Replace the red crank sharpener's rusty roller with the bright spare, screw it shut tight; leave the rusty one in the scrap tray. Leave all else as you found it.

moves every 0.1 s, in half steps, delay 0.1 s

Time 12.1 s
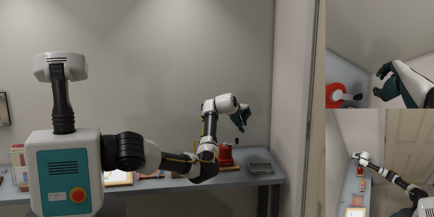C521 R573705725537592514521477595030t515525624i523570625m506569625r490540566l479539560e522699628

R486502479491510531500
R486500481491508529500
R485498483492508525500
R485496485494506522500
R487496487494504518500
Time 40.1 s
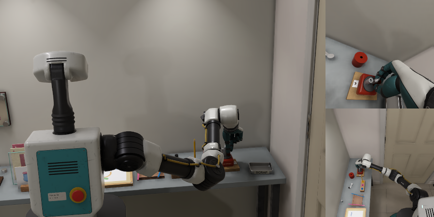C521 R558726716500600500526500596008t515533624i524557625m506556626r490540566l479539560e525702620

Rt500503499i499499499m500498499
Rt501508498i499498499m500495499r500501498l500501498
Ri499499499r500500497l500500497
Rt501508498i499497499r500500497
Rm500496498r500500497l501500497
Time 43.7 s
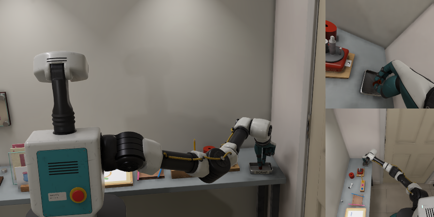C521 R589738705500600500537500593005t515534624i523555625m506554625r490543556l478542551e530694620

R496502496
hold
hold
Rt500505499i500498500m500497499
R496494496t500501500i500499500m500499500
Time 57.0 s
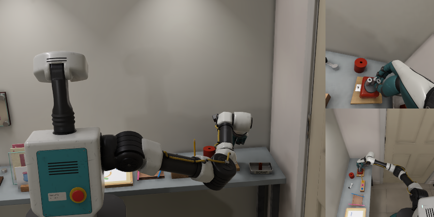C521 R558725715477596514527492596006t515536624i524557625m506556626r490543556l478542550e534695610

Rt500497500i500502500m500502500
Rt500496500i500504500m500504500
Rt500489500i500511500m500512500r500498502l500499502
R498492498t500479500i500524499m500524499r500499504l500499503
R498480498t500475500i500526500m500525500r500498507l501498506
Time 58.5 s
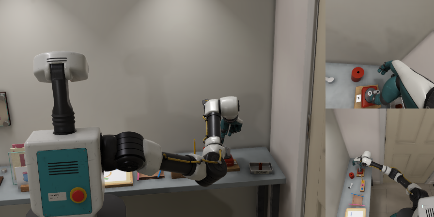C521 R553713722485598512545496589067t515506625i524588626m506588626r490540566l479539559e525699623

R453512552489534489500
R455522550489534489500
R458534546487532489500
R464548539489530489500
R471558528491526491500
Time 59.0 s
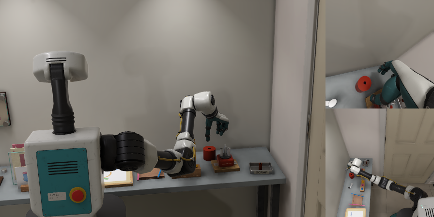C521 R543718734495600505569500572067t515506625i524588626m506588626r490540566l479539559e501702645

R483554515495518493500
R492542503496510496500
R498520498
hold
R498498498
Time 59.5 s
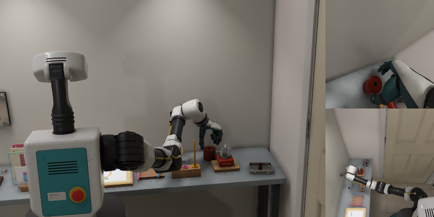C521 R539730738500600500579500562067t515506625i524588626m506588626r490540566l479539559e491702650

hold
hold
R498506498
R498518498
R498526496
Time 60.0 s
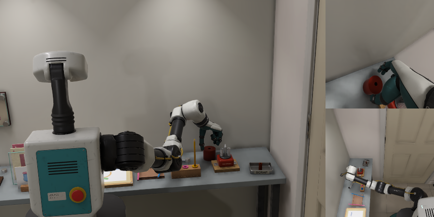C521 R540731738500600500579500562067t515506625i524588626m506588626r490540566l479539559e491702650

R498524496
R498514496
R498502498
hold
hold
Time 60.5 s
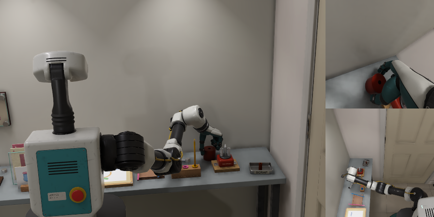C521 R540736738500600500579500562067t515506625i524588626m506588626r490540566l479539559e491704649

hold
hold
hold
R498494498
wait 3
Rt500504500i499496500m500495500
hold
Rt500504500i500495500m500495500
Rt500504500i500495500m500495500
Rt500504500i500495500m500495500
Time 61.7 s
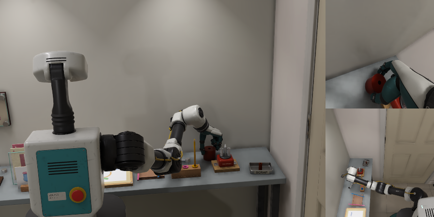C521 R540736738500600500579500562060t515509625i523584626m506583626r490540566l479539559e491703649

Rt500504500i500495500m500495500
Rt500504500i500495500m500494500
Rt500499500i500495500m500499500
Rt500501500i500499500m500499500
Rt500507500i500498500m500497499r500500499l500500499
Rt501514498i500496499m500494498r500500497l501500497
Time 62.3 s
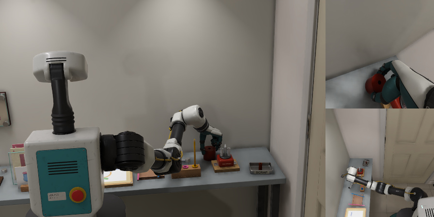C521 R540736738500600500579500562050t515512625i524577626m506577626r490540566l479539559e491703649

Rt501516498i499494499m500493498
Ri499493499m500493498r500500497l501501497
Rt501515498i499491499m500491498r500500497l501500497
Rr500500497l500500498
Rr500500497l500500498
hold
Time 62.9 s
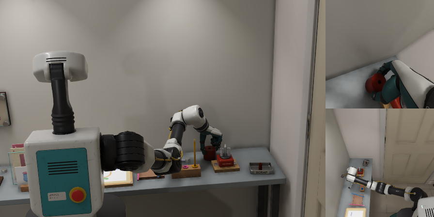C521 R540736738500600500579500562048t515514624i524576625m506576625r490540561l479539555e491703649

R496492496i499492499r500501497l500501498
R496478496
R498462496
R503434494500496500500r499501499l500501499
R505412488500494500500
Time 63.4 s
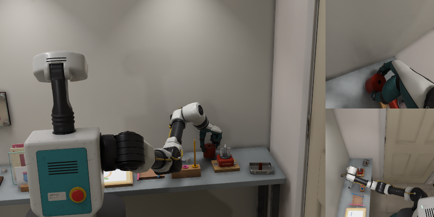C521 R540732738500600500578500562048t515514624i524576626m507576625r491541557l479540552e491703649

R514400475500492500500
R521400462500488500500r500501499l500501499
R533412445500484500500
R542428431500482500500
R547454422500480502500
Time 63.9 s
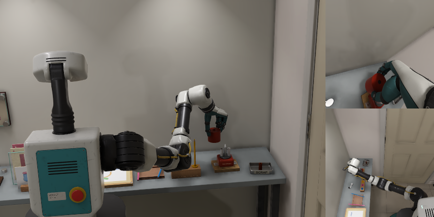C521 R545710730500600500572500570048t515514624i524576626m507576625r490542556l478542551e499699647

R545478422500478502500
R533502441500480500500
R517518463500486500500
R505528484
R501530494
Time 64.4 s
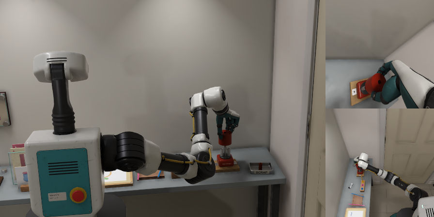C521 R554709716500600500560500580048t515514624i524576626m507576625r490542556l478542551e518701630

R498518498
R498504498500500500500
hold
hold
R498510498
R500526498500500502500
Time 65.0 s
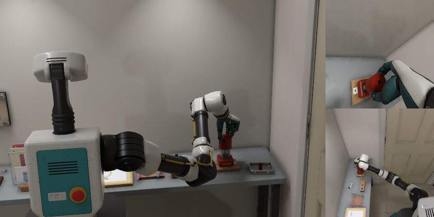C521 R554712716500600500560500580048t515514624i524576626m507576625r490542556l478542551e519703628

R500538498
R498536496
R496528496
R498518498
R498512498
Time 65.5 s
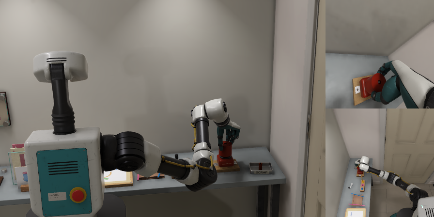C521 R554721716499600500560501580048t515514624i524576626m507576625r490542556l478542551e519706625

R498510498
R498504498
R498500498
hold
hold
Rt500508499i500496499m500496499
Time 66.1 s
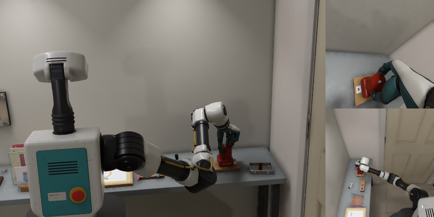C521 R554724716499600500560501580048t515513624i524576625m507576625r490542556l478542551e519707624

R498496498t499500500i500499500m500499500
Rt500498500i500502500m500502500
Rt500496500i500504500m500504500
Rt500494500i500510500m500509500r500499502l500499501
R498492498i500508500r500497503l501497503
R498482498t500499500r500499506l500499504
R498468498m500501500l500499503
R498462498i500499500r500499503l500501504
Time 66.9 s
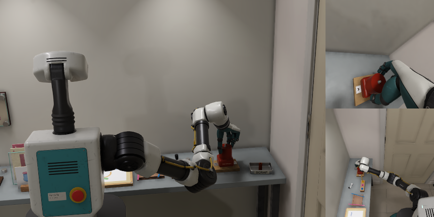C521 R554723716499600500560501580064t515506624i524586626m507586625r490540560l478540554e519706625

R498464498r500500502l501499504
R498476498r500500502l501499504
Rr500501503
Rr500500502
Rr500500502
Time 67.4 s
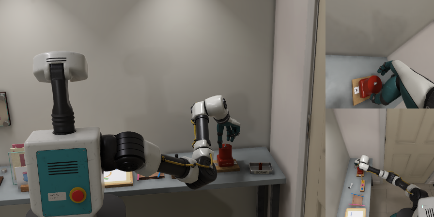C521 R554717716499600500560501580063t515508624i524585626m507585625r490540565l479539559e519704626

Rr500500501
R490490499t500512500i500488500m500488500
R477478506
R452474516500498498500t500511500i500488500m500488500
R421480529t500503500
R400494537500496500500t500502500i500497500m500496500
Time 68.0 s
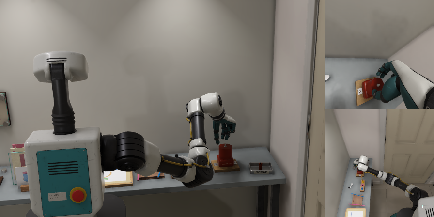C521 R548714718500600500560500580038t515520624i524572626m507573625r490540566l479539559e516705630

R390506542t500503500
R392522539500498500500t500501500i500499500
R396538537500498498500t500505499i499497499m500497499r500500499l500500499
R409556532t500502500i500499500m499500500r499500500l500500501
R430574524500498500500m500501500r499500500l500500501
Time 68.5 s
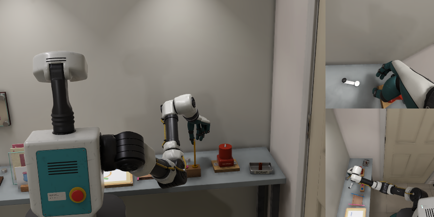C521 R522720728500600500558500582031t515523624i524569625m506569625r490540566l479539559e495712640

R457576514500498500500i500501500r500500501
R480562504
R492538499l500500499
hold
R498500498
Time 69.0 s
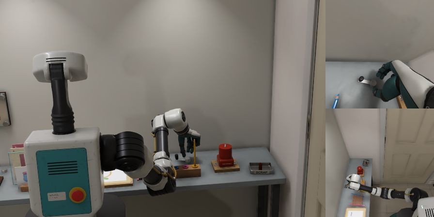C521 R514735731500600500557500582032t515523624i524570625m506570625r490540567l478539560e486718639

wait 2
R500506502
R500516502
R498524502
R498526500
R498524498
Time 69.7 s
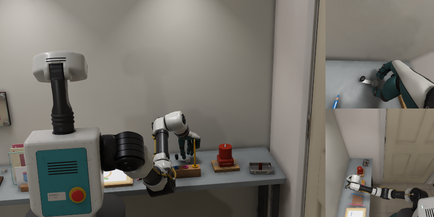C521 R514739732500600500557500582032t515523625i524570625m506570625r490540567l478539559e485719638

R498520498
R498510498
hold
hold
R498496498t500506500i500496500m500495500
hold
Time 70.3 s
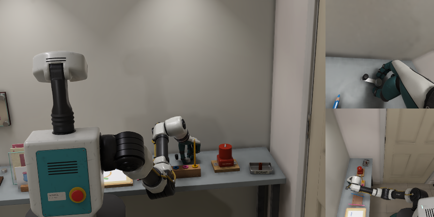C521 R514743732500600500557500582032t515523625i524570625m506570625r490540567l478539559e485721637

Ri500496500m500495500
Rt500505500i500496500m500495500
Rt500504500i500496500m500495500
Rt500505500i500496500m500495500
Rt500500499i500496500m500500499
